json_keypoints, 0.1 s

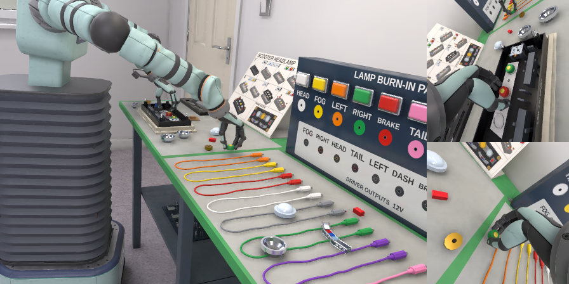R 583 -352 30, 0 0 -100, 96 27 0, 17, tips 13 24 104, 18 53 105, 3 53 105. L 394 9 51, 0 0 -100, -91 42 0, 33, tips 12 -16 104, 18 -62 105, 3 -61 105. Base. Camera 369 -1379 381, 15 94 -31, 99 -13 7
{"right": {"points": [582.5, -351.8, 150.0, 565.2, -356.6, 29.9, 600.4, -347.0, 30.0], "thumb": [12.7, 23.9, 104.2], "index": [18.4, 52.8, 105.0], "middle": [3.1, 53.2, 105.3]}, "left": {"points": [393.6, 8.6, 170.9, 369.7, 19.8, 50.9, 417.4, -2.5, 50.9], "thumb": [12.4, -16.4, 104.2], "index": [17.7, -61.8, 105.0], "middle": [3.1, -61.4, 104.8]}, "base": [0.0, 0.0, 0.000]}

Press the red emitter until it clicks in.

{"right": {"points": [582.0, -351.4, 155.7, 571.7, -354.0, 35.7, 592.9, -348.1, 35.7], "thumb": [13.8, 40.9, 99.1], "index": [17.6, 42.6, 101.3], "middle": [3.5, 45.9, 102.6]}, "left": {"points": [384.8, 13.6, 166.5, 360.9, 24.9, 46.5, 408.3, 2.7, 46.5], "thumb": [12.5, -16.9, 104.3], "index": [17.6, -61.9, 105.0], "middle": [3.0, -61.2, 104.8]}}
